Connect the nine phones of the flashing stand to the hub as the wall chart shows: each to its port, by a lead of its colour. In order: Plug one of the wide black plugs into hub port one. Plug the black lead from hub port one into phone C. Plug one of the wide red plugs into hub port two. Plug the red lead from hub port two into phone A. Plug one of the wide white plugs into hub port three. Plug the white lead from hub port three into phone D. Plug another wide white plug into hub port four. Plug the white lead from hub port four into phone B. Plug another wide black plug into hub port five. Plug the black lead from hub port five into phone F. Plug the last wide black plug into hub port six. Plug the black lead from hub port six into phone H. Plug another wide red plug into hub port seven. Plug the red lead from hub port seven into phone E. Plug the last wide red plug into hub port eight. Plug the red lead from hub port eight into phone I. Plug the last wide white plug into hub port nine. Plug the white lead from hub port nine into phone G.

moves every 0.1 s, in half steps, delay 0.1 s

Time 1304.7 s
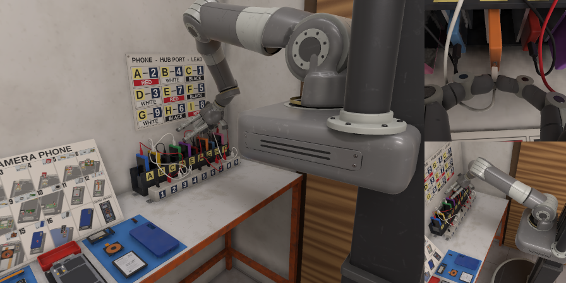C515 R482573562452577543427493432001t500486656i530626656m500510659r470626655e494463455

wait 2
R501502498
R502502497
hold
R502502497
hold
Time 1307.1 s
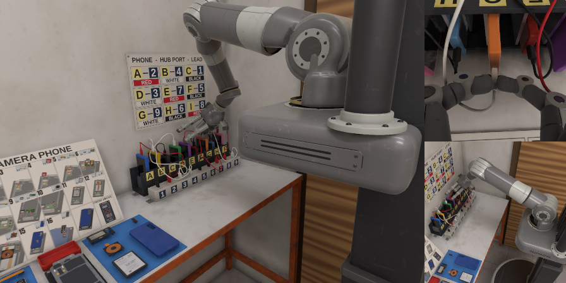C515 R483574561452576543427493432001t500486656i530626656m500511659r470626655e494463455

hold
R500514500
R500516500
R500518500
hold
R501516498
hold
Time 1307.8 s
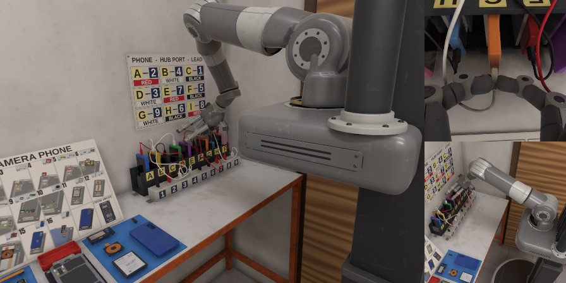C515 R483574561452576543427493432001t500486656i530626656m500511659r470626655e494463455

R500516500
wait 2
R500518500
R500520500
R500522500
R500522500
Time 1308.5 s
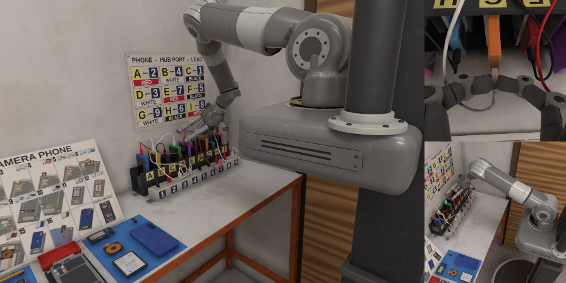C515 R483575561452576543427493432001t500486656i530626656m500511659r470626655e494464455

hold
hold
R501510498t500493502i500499501m500509501r500499502e494508499
R501500498t500491503m500511502
Rt500490503m500513501
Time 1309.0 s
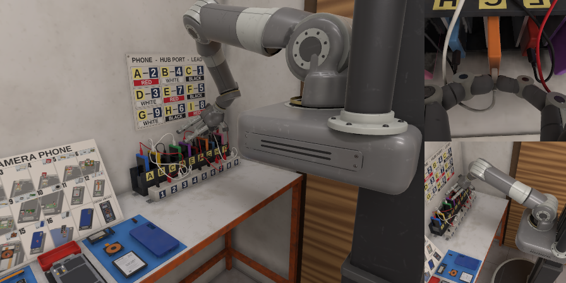C515 R483575561452576543427493432002t500485656i530626656m500511659r470626655e494464455

Rt500494502i500499501m500507501
Rt500499500m500501500
R499498502t500502500m500497500
hold
hold
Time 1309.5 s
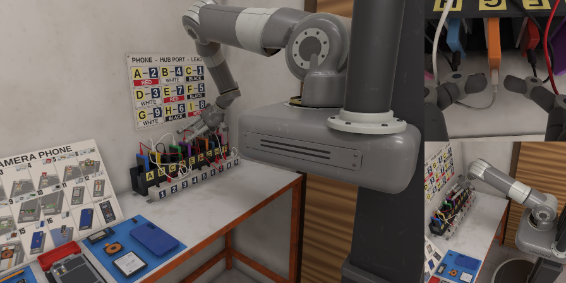C515 R483575561452577543427493432019t500478658i530625657m500521660r470625657e494464455

hold
R504498498t500499500m500501500
R507494492
R513490487
R519486484
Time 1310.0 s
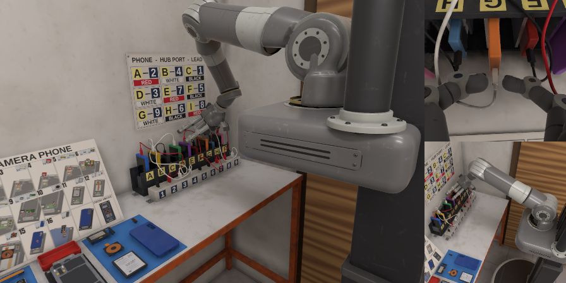C515 R484574560452577543427493432017t500479658i530625657m500519660r470625657e494463455

R529480475
R533474468
R534472467
R532474470
R524482479
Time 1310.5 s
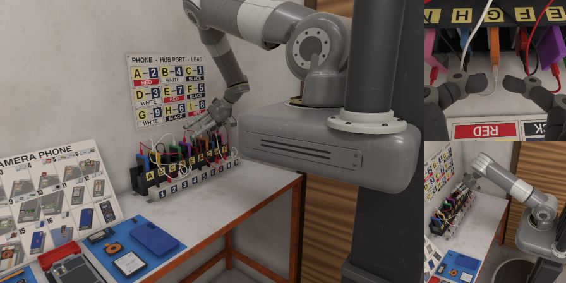C515 R492568553452576543427493432018t500478658i530625657m500520660r470625657e495455452

R515490486
R509496493
hold
hold
R500500500
Rt500496500m500504500
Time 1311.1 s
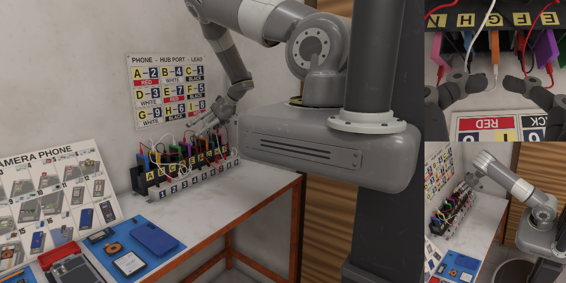C515 R495566550452577543427493432018t500478658i530625657m500520660r470625657e496451451

R503494495t500488500m500512500
R508490491t500483504m500518506
R516482484t500485505
R525474478e501478487
R533474468499498497500
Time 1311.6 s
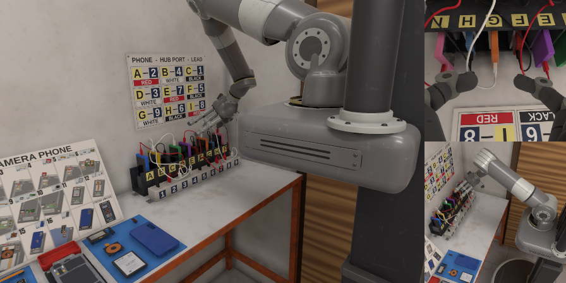C515 R498562547452576543427493432050t500463662i530625657m500537665r470625657e497448450

R537480457500498496500
R544490447501498494500
R548502443502496492500
R548518443501496491500
R544534447500498493500t500499500e493508500
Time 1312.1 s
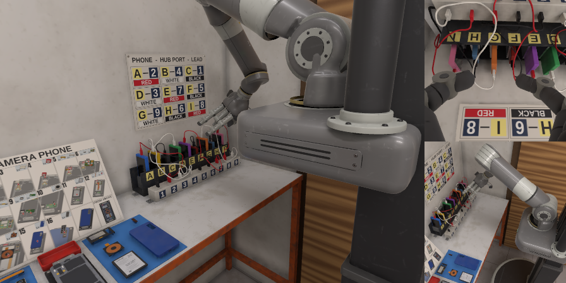C515 R510560534456578543429498430054t500460663i530625657m500538666r470625657e497441445

R538548455499498495500e493524512
R533556464498498496500e497534521
R526554472498500496500e499532521
R521548477e502528520
R516536484498500499500e501524517
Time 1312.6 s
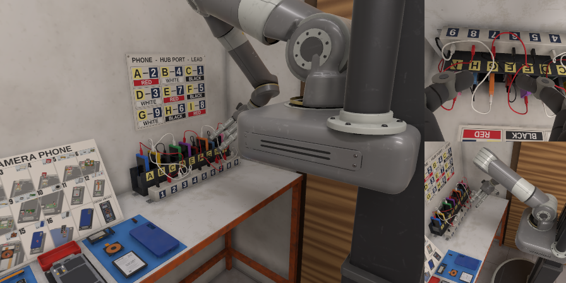C515 R520573523459581542429500429055t500459664i530625657m500538666r470625657e496446448

R510522492498500499500
R504510498
R501502498
hold
hold
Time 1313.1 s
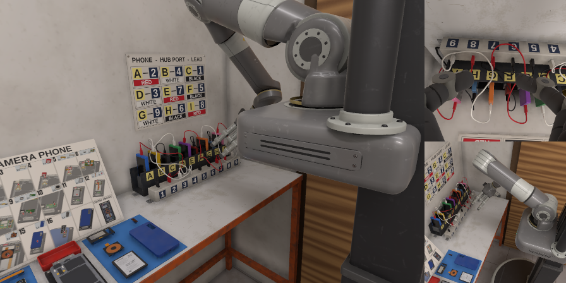C515 R522578521459581541429500429055t500459664i530625657m500538666r470625657e496450450

R496498491
R489494479
R482488461
R475484445
R469482432
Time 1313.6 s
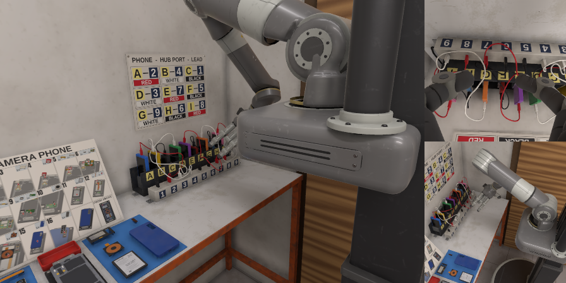C515 R519576515459581541429500429055t500459664i530625657m500538666r470625657e494447447

R462480423e471466443
R454480421
R447484426
R441490432
R435494438e472476430
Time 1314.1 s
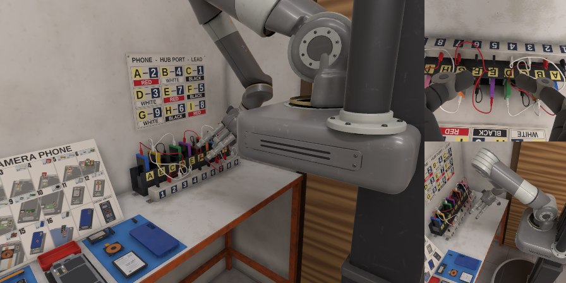C515 R506571494459581542429501430055t500459664i530625657m500538666r470625657e487437431

R428496441e473482425
R426498444e476484427
R434500451e481488435
R445502460e486490445
R461500472e493494461
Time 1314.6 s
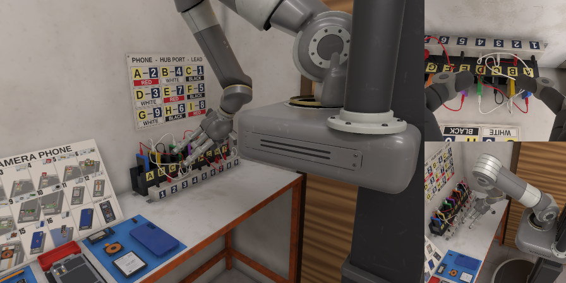C515 R487570479459581541429500429055t500459664i530625657m500538666r470625657e480432411

R475500483e497496475
R488500493e499498490
Re498500499
hold
hold
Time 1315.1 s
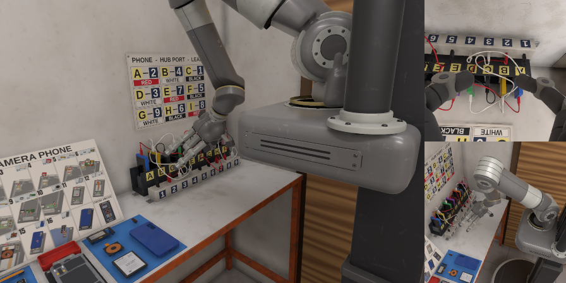C515 R482570476459581541429500429055t500459664i530625657m500538666r470625657e479431404

R500492500498500499500t500498503m500504506
R499482502495500497500t500490512m500508510
R496468502492500493500t500482512m500518511
R495458504492500490500t500479509m500519507
R493456508490500489500m500515503e565438493
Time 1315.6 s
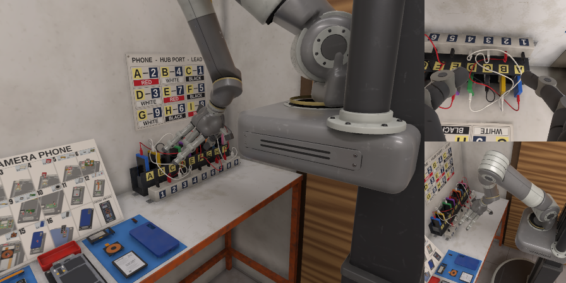C515 R482565476462584538429500429080t500447674i530625657m500551677r470625657e483425403

R491458511489500491500
R490458513489500491500
R487462513490500489500e550464498
R485468514490500489500e523484493
R482472517490500489500e499498486
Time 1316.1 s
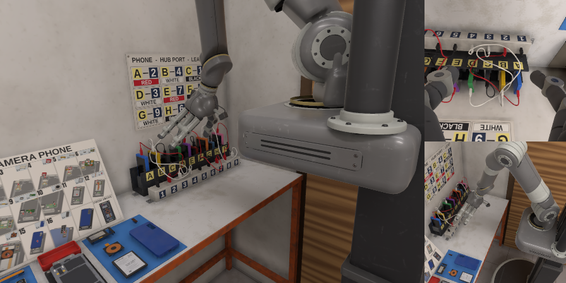C515 R479554479470591530430500429103t500435676i530625657m500562678r470625657e500411401

R482474517490500489500e481508481
R480474521488502488500
R476474525487502487500
R479482523488500488500
R486488515493500491500
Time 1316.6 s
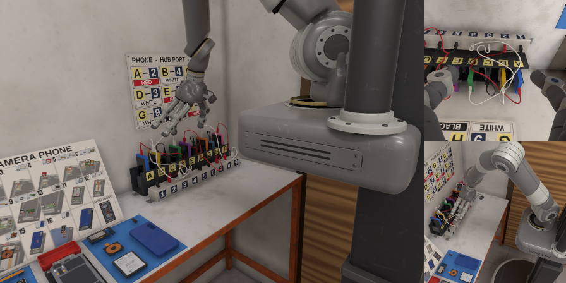C515 R474547484480596520429500429103t500435676i530625657m500562678r470625657e495414398

R493494508496500495500
hold
hold
hold
hold
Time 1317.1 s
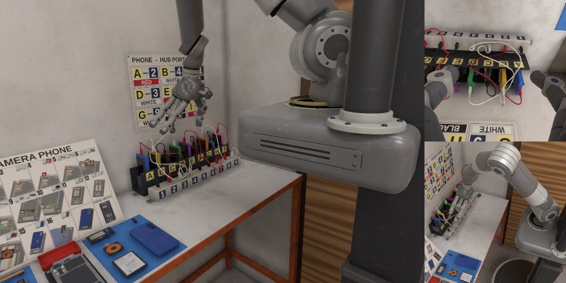C515 R472546486483597517429500429103t500435676i530625657m500562678r470625657e492416398

hold
hold
hold
hold
hold
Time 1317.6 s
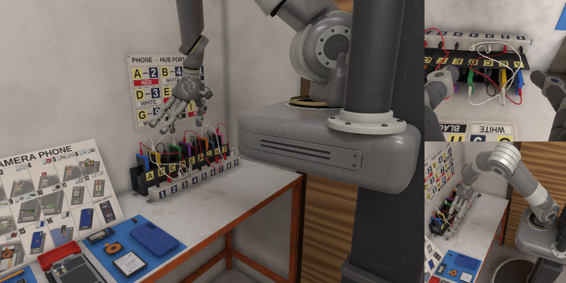C515 R472546486483597517429500429103t500435676i530625657m500562678r470625657e492416398

hold
hold
hold
hold
hold
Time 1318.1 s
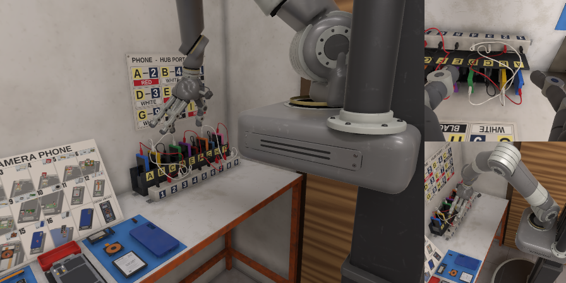C515 R472546486483597517429500429103t500435676i530625657m500562678r470625657e492416398

done
